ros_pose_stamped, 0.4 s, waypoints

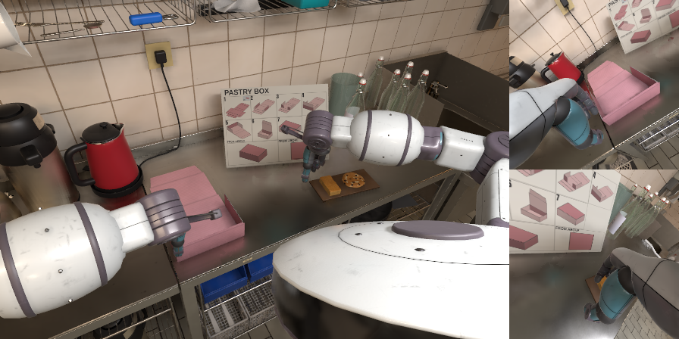R 709 -374 996, -3 13 -99, 51 -85 -12, 32, tips 22 22 151, 22 94 150, 9 54 91. L 593 126 1045, 0 0 -100, -100 4 0, 37, tips 21 -29 153, 29 -87 154, 6 -87 154. Base. Camera 75 191 1700, 67 -37 -64, -46 -89 3
right_pose: {position: {x: 0.7093, y: -0.3741, z: 0.9959}, orientation: {x: -0.962, y: -0.265, z: -0.001, w: 0.065}}
right_gripper: {position: 0.0319}
right_thumb: {thumb_x: 0.0219, thumb_y: 0.0217, thumb_z: 0.1510}
right_index: {index_x: 0.0223, index_y: 0.0937, index_z: 0.1499}
right_middle: {middle_x: 0.0088, middle_y: 0.0543, middle_z: 0.0913}
left_pose: {position: {x: 0.5929, y: 0.1257, z: 1.0447}, orientation: {x: 0.692, y: -0.722, z: 0.000, w: 0.002}}
left_gripper: {position: 0.0367}
left_thumb: {thumb_x: 0.0214, thumb_y: -0.0294, thumb_z: 0.1534}
left_index: {index_x: 0.0295, index_y: -0.0866, index_z: 0.1545}
left_middle: {middle_x: 0.0056, middle_y: -0.0865, middle_z: 0.1545}
base: {forward: 0.0000, left: 0.0000, turn_left: 0.000}

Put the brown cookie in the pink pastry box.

right_pose: {position: {x: 0.7147, y: -0.4833, z: 0.9882}, orientation: {x: -0.974, y: -0.227, z: 0.002, w: 0.015}}
right_gripper: {position: 0.0195}
right_thumb: {thumb_x: 0.0233, thumb_y: 0.0329, thumb_z: 0.1506}
right_index: {index_x: 0.0240, index_y: 0.0826, index_z: 0.1470}
right_middle: {middle_x: 0.0085, middle_y: 0.0531, middle_z: 0.0884}
left_pose: {position: {x: 0.5929, y: 0.1254, z: 1.0453}, orientation: {x: 0.692, y: -0.722, z: 0.000, w: 0.001}}
left_gripper: {position: 0.0371}
left_thumb: {thumb_x: 0.0211, thumb_y: -0.0299, thumb_z: 0.1535}
left_index: {index_x: 0.0294, index_y: -0.0867, index_z: 0.1544}
left_middle: {middle_x: 0.0057, middle_y: -0.0864, middle_z: 0.1545}
base: {forward: 0.0001, left: 0.0000, turn_left: 0.000}
